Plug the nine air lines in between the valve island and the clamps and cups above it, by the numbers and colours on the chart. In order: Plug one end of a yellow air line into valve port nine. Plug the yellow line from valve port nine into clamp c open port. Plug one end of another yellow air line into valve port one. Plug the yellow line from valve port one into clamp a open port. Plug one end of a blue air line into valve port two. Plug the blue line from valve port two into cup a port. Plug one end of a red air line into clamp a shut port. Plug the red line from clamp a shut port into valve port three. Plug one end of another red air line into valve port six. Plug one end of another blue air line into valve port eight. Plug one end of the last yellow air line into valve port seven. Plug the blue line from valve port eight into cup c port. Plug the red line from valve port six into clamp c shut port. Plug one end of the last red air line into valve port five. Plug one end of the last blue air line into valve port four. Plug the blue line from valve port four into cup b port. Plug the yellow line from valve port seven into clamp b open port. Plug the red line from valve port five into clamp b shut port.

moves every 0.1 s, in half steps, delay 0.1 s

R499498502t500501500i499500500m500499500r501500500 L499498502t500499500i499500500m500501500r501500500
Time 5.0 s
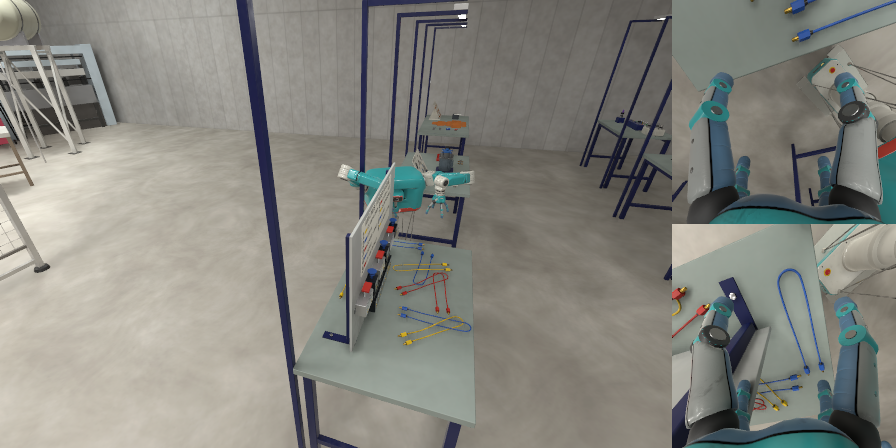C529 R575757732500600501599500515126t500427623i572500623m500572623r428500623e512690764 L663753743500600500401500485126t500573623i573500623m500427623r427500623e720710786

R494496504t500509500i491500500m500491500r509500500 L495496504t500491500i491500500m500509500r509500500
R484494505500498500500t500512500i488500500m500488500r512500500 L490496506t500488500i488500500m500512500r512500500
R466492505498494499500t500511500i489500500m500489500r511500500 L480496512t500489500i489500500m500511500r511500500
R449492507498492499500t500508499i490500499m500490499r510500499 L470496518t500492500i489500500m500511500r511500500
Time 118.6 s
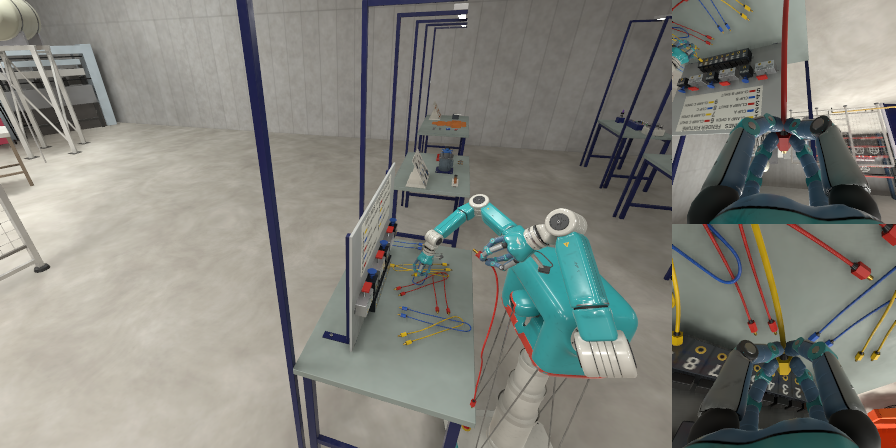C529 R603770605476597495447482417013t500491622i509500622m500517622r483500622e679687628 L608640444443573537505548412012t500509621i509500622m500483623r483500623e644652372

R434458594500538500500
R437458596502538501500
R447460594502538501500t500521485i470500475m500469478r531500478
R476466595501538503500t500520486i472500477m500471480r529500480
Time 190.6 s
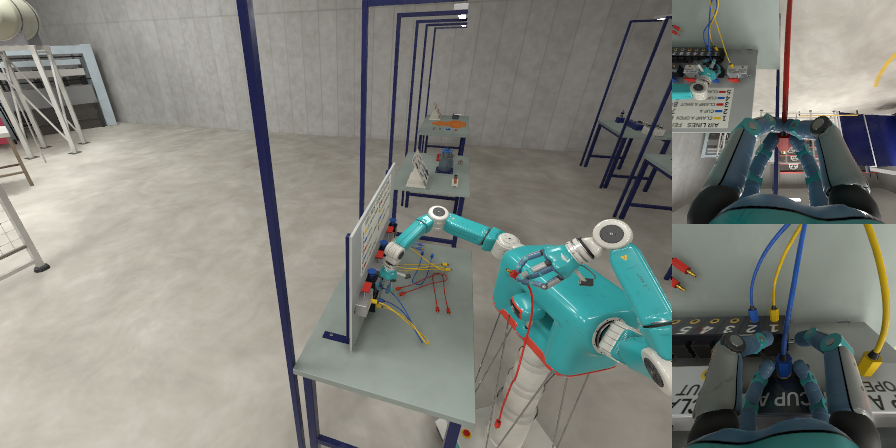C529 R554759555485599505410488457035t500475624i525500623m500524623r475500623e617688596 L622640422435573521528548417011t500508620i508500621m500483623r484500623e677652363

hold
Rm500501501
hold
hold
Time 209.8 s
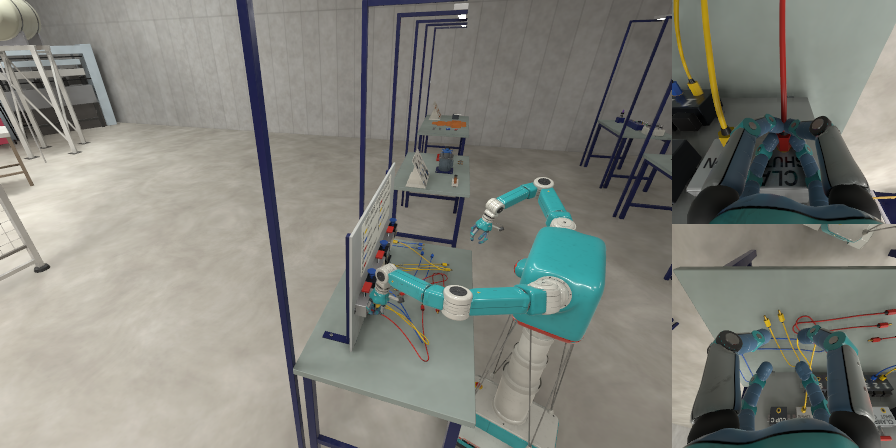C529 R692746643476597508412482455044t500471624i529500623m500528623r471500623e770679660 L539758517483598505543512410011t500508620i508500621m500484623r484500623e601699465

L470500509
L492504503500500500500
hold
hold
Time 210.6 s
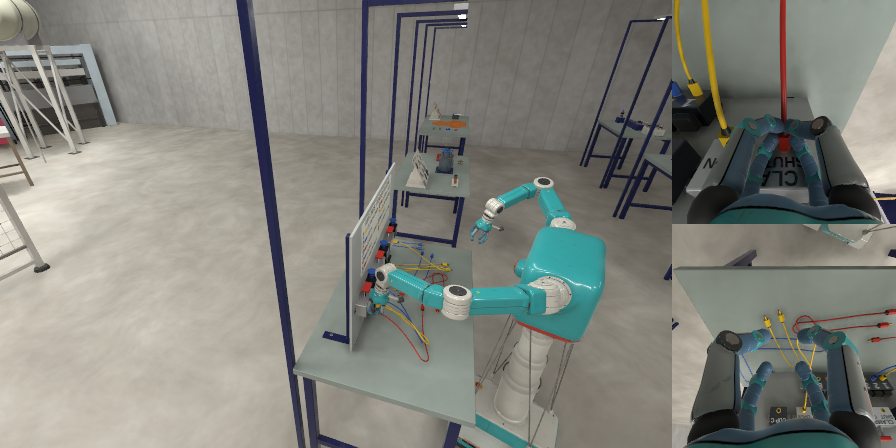C529 R691747643477597508412482455044t500471624i529500623m500528623r471500623e770679660 L539758517483598505543512410011t500508620i508500621m500484623r484500623e601699465

L497502501
L498502499
L501500498
hold
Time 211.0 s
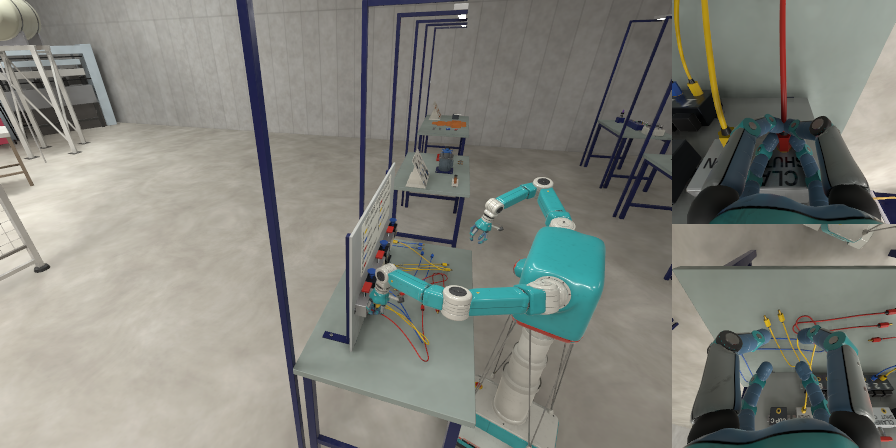C529 R691747643477597508412483455044t500471624i529500623m500528623r471500623e770679660 L539758517483598505543512410011t500508620i508500621m500483623r484500623e601699464

L504500497
L506500496
Lt500478482i467500469m500538468r538500468
L506500496499500497500t500477482i466500468m500539467r539500467
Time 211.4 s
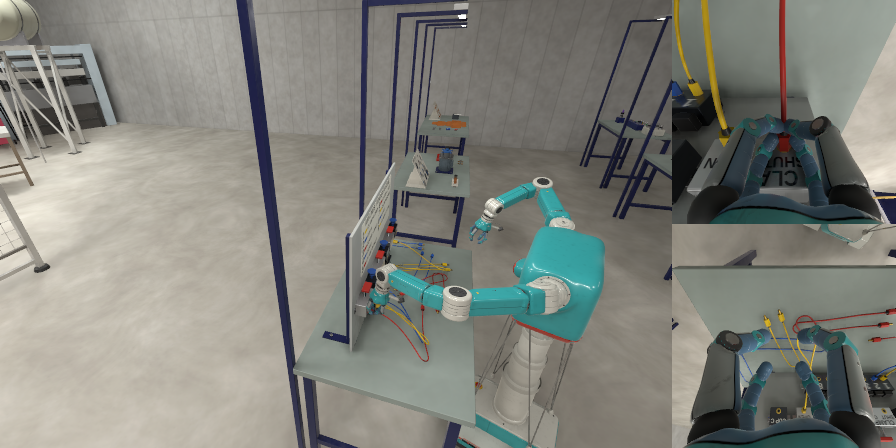C529 R690747643477597508412483455044t500471624i529500623m500528623r471500623e770679660 L540758517482598505543512410011t500508620i508500621m500483623r483500623e601699463

Lt500476480i465500465m500540464r540500464
hold
hold
L498500499
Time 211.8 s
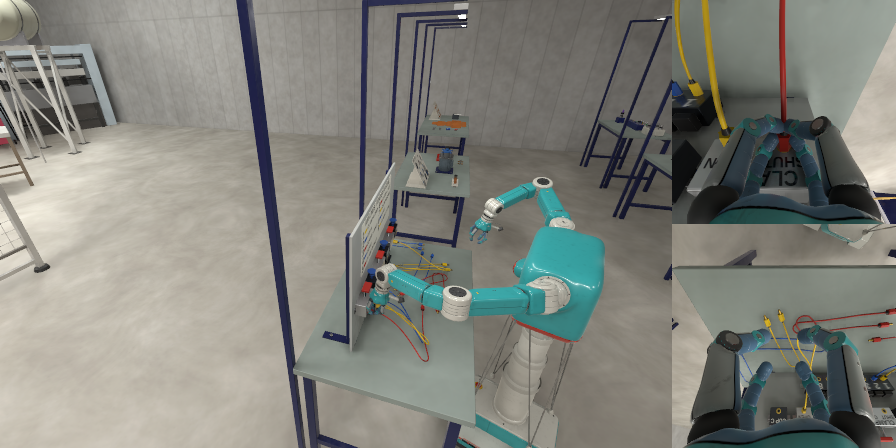C529 R691747643477597508412483455044t500471624i529500623m500528623r471500623e770679660 L540758517483598505543512410011t500508620i508500621m500483623r483500623e601699464

L490500502
L482500504
L474500507
L473502509
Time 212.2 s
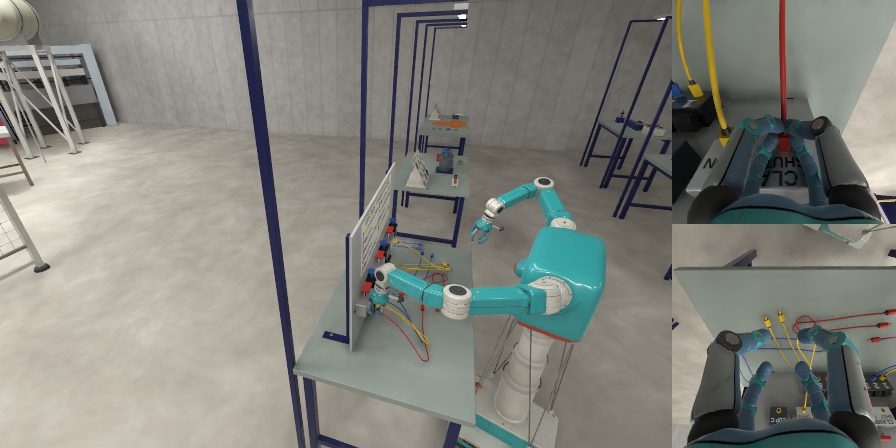C529 R692746643476597508412482455044t500471624i529500623m500528623r471500623e770679660 L539758517484599504543511410011t500508620i508500621m500484623r484500623e601700466

hold
L492504503499500497500
hold
hold
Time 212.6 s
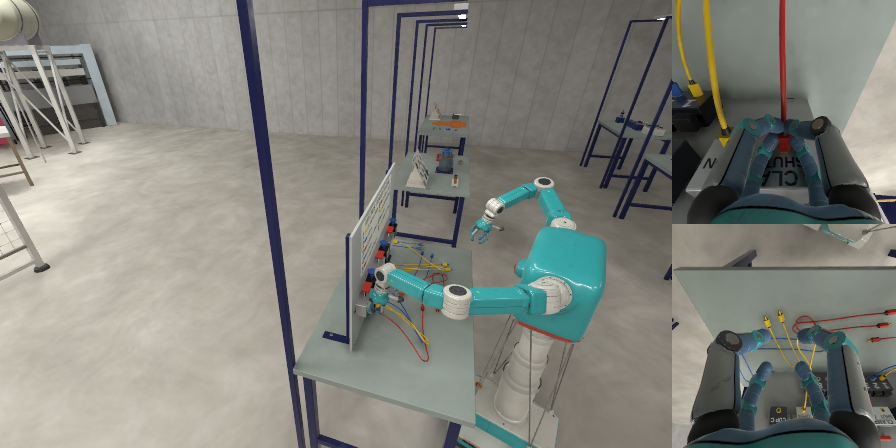C529 R691747643477597508412482455044t500471624i529500623m500528623r471500623e771679660 L539758517485599504543510411011t500508620i508500621m500484623r484500623e601700466

L492504503500500500500
hold
L495504502
L496502500
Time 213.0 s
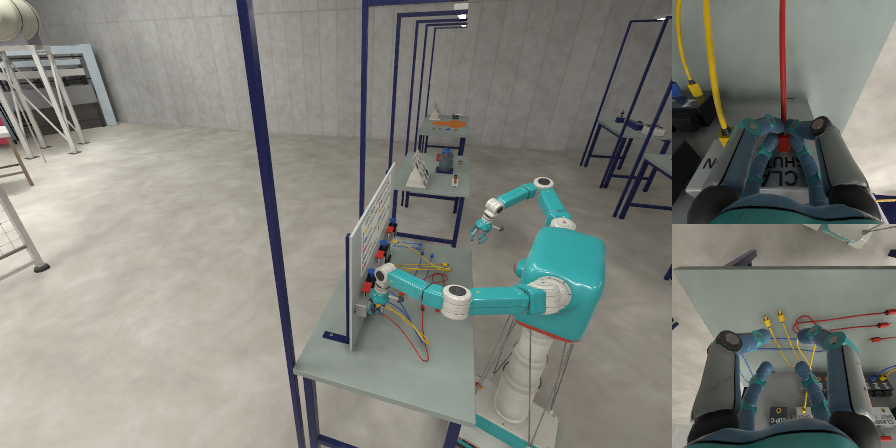C529 R691747643477597508412482455044t500471624i529500623m500528623r471500623e770679660 L539758517484599504543511411011t500508620i508500621m500484623r484500623e601700466

L497502501
L498500499
L501500498
hold
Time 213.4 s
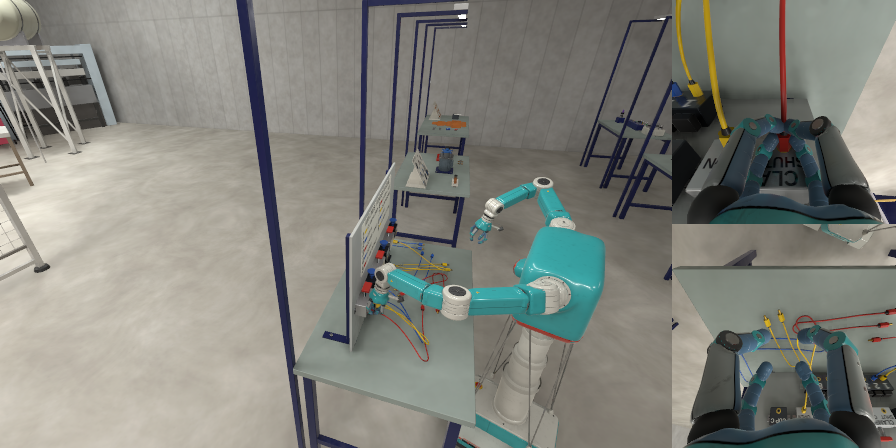C529 R691747643477597508412483455044t500471624i529500623m500528623r471500623e770679660 L539758517484599504543511411011t500508620i508500621m500483623r484500623e601699465

L505500498
L506500496
hold
hold
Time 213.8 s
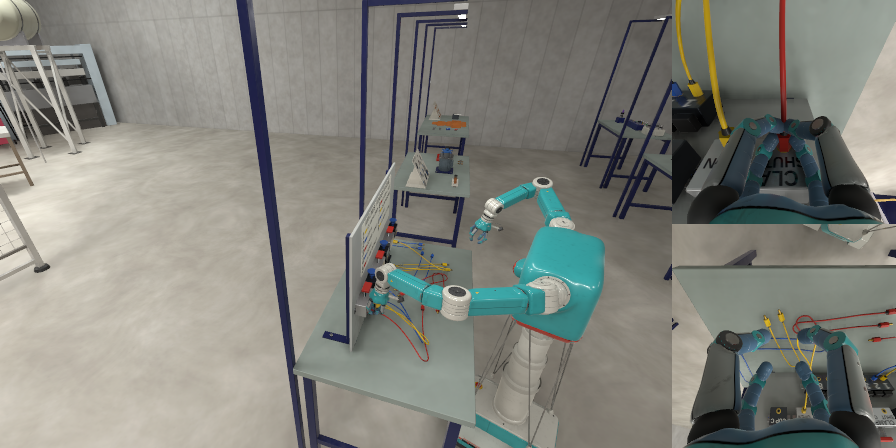C529 R690747643477597508412483455044t500471624i529500623m500528623r471500623e770679660 L540758517484599504543511411011t500508620i508500621m500483623r484500623e601699464

hold
L504500497t500480484i469500472m500536470r536500470
Lt500494494i487500489m500520487r520500487
Lt500511501i509500500m500499498r499500498
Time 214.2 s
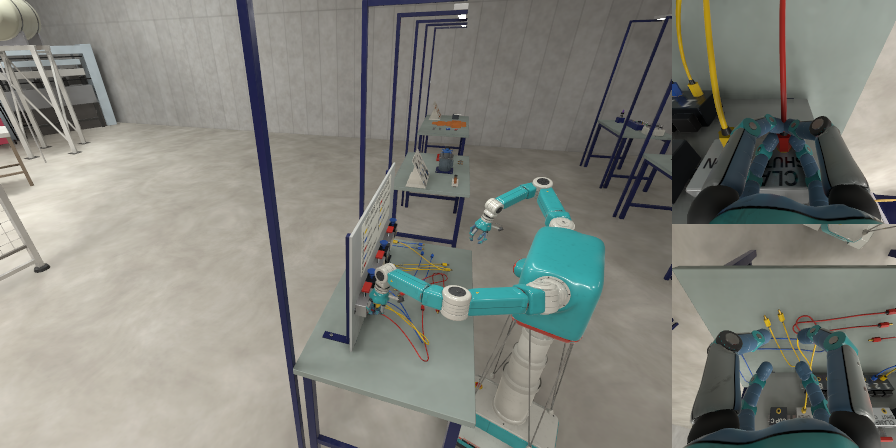C529 R691747643477597508412483455044t500471624i529500623m500528623r471500623e770679660 L540758517484599504543511411011t500508620i508500621m500483623r483500623e601699465

Lt500516502i517500502m500492500r492500500
L501500498t500518503i518500503m500491501r491500501
Lt500511502i513500502m500492501r492500501
Lt500503501i505500501m500493501r496500501
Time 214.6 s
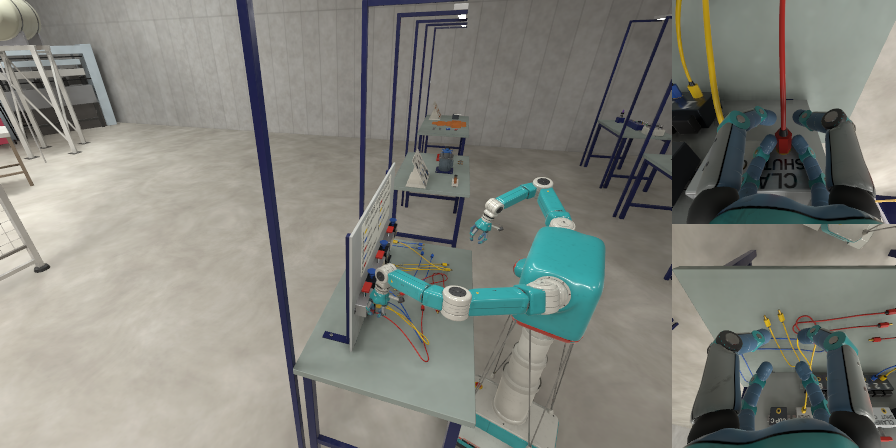C529 R691747643477597508412483455044t500471624i529500623m500528623r471500623e770679660 L540758516484599504543510410032t500524623i523500623m500479622r477500623e601700465

Lm500493501r499500500
Li499500500m500493501r501500500
L499496502t500503500i503500500m500489501r497500500
L502488501m500489501r497500500
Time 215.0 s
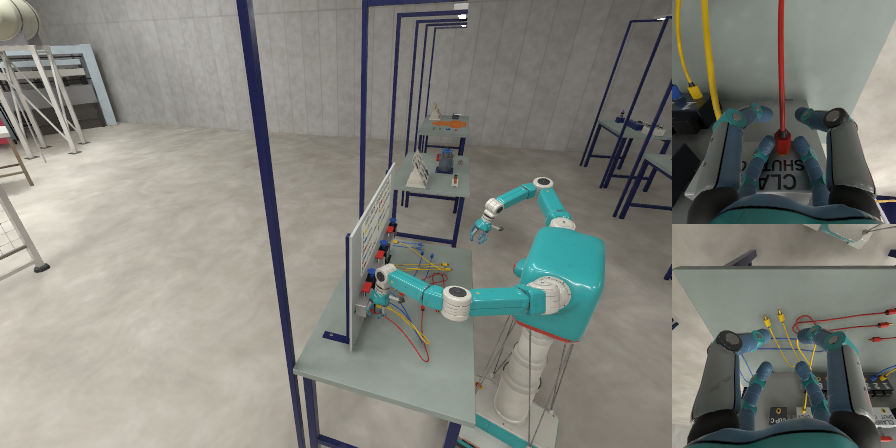C529 R691747643477597508412483455044t500471624i529500623m500528623r471500623e770679660 L540758516484599504543511410036t500525623i525500623m500476623r474500623e601700464

L509478500m500489500
L525460499500502500500m500492500
L545448496500504500500m500498500
L570440500500510500500m500504500
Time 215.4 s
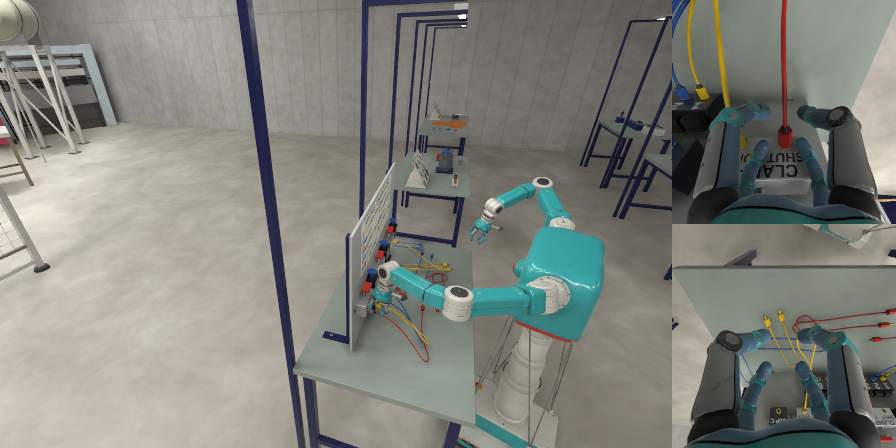C529 R690747643477597508412483455044t500471624i529500623m500528623r471500623e770679660 L544753516484599504542510410050t500528623i528500623m500465623r472500623e601697462

L590440508502518501500m500506500
L605444514502522501500
L614452514503524499500m500503500e519468454
L620456517503524499500e518466464
